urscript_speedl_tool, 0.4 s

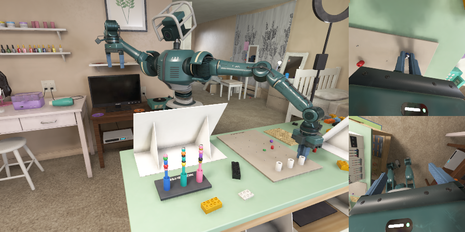R -342 100 1124, 0 100 0, -78 0 62, 110. L 585 479 743, 0 100 0, 28 0 -96, 12. Base. Camera 504, 0 35 94, 100 1 0

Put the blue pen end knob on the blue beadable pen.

speedl(in_tool([0.000, 0.000, 0.000, 0.00, 0.00, 0.00]), a=5) # right
rq_move(0) # right
speedl(in_tool([-0.023, 0.000, -0.144, 0.00, 0.00, 0.00]), a=5) # left
rq_move(255) # left
set_base([0.000, 0.000, 0.000])
